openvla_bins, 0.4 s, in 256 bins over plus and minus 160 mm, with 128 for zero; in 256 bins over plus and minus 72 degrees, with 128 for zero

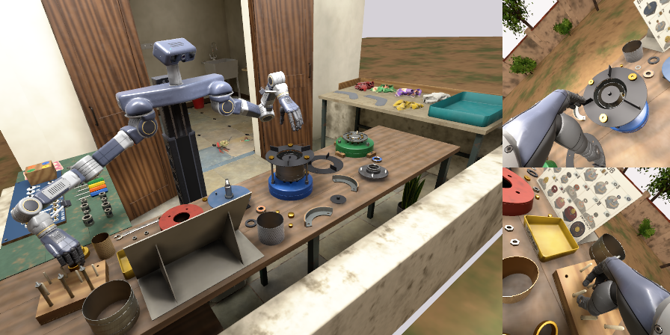R -605 328 982, 9 88 47, 90 13 -42, 9, tips 15 30 125, 15 64 126, 6 44 74, -10 41 66, -21 39 60. L 183 -209 1399, 9 88 47, -47 -38 80, 96, tips 15 12 123, 21 -106 124, 4 -106 125, -13 -107 122, -28 -104 102. Base. Camera 782, -9 -88 -47

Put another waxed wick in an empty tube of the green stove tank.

127 129 128 128 128 128 9 128 133 128 128 124 128 128 128 128 128 128 128 128 128 128 128 128 128 128 128 128 255 128 128 128 128 128 128 128 128 128 128 128 128 128 128 128 128 128 128
